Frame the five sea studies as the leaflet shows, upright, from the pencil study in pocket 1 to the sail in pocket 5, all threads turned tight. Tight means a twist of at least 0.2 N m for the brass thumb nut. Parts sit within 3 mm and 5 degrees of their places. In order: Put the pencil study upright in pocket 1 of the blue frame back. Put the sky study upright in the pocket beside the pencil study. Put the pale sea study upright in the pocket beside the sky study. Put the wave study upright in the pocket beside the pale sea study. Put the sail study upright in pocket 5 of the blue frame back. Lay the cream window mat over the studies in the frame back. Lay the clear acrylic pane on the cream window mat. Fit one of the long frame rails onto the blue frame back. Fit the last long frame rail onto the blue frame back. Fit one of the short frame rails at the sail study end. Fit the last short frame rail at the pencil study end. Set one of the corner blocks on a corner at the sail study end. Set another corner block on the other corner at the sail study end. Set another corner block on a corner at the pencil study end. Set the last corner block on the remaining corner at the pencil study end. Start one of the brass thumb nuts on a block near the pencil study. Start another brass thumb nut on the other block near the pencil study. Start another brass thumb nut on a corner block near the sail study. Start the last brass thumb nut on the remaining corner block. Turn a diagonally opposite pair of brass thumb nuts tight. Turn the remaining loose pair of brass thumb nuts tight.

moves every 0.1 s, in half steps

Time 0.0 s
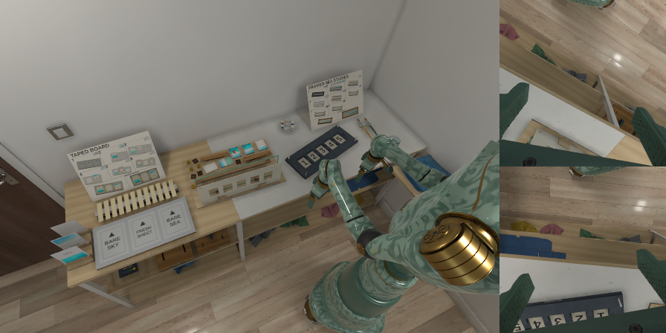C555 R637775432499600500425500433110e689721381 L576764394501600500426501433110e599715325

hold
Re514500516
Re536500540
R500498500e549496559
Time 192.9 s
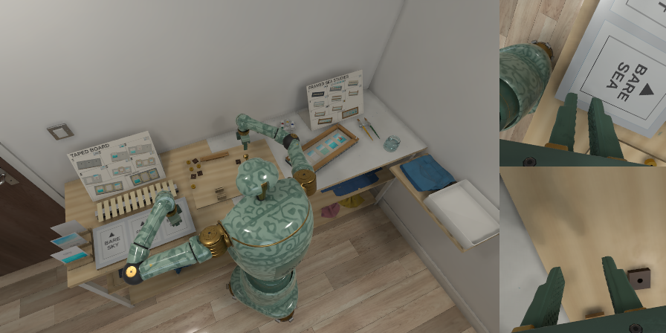C555 R490828520500600500526500403042e556785492 L411810387501600500440500580014e391770318

hold
hold
hold
hold
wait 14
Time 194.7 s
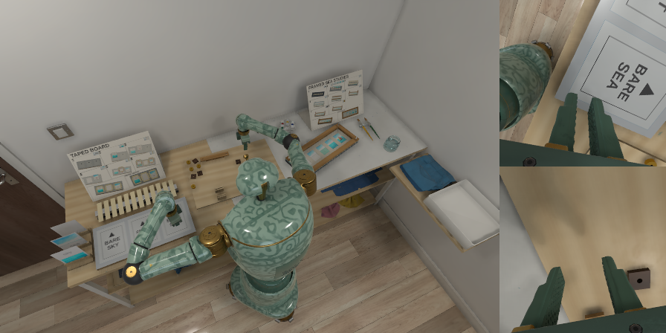C555 R491828520500600500526500403042e556785491 L411810386500600500440500580014e391770318

R501482502500502500500
R503466508500506500500
R505458526500516500500
R508460540500524500500
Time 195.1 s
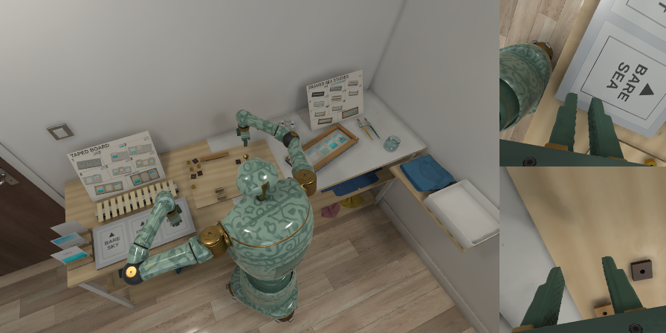C555 R491822524500600500518500402042e555781492 L411810386500600500440500580014e391770318

R508470542500524500500
R507480532501520502500
R504490518
hold
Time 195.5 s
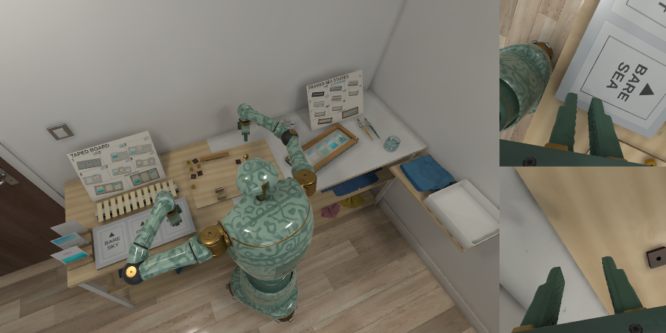C555 R492818529500600500507500400042e554777492 L411810386500600500440500580014e391770318

R500498500502500499500
hold
hold
B500500501
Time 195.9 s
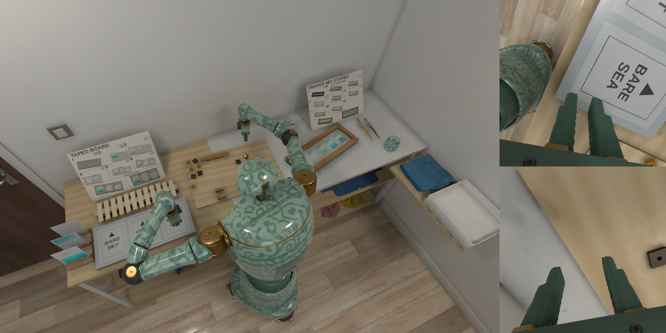C555 R492818530500600500507500400042e553777492 L411810386500600500440500580014e391770318

B498501511
B494502528
B491503545
B489504556
